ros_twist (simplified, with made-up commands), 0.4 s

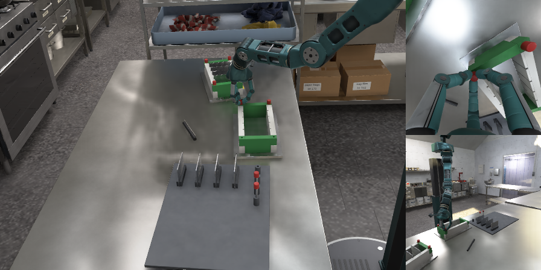R 510 -331 91, -1 3 -100, -48 88 3, 9, tips 0 -11 151, 12 7 151, -12 7 151. Base. Camera 490 1200 953, 9 -83 -55, -100 -7 -6

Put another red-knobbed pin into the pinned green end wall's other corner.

twist: {linear: {x: 0.000, y: 0.000, z: -0.005}, angular: {x: 0.00, y: 0.00, z: 0.00}}
gripper: {position: 0.012}
thumb: {thumb_x: 0.000, thumb_y: -0.043, thumb_z: 0.023}
index: {index_x: 0.060, index_y: 0.030, index_z: 0.040}
middle: {middle_x: -0.058, middle_y: 0.028, middle_z: 0.037}
cmd_vel: {linear: {x: 0.000, y: 0.000}, angular: {z: 0.000}}
